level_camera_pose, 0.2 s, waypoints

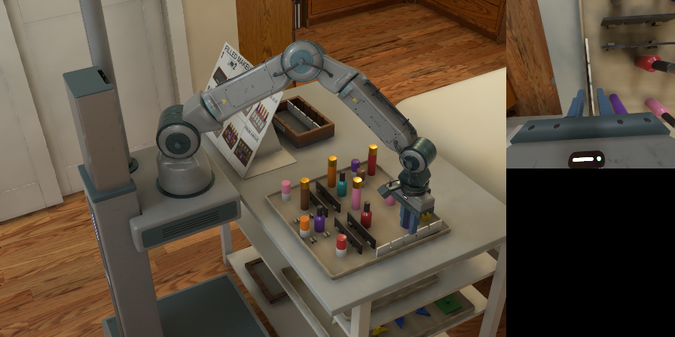R 345 1085 1212, 0 100 1, -47 -1 88, 24. Camera 1161, -3 59 81, 100 5 0
R586771553500600501453499588024

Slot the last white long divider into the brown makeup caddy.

hold
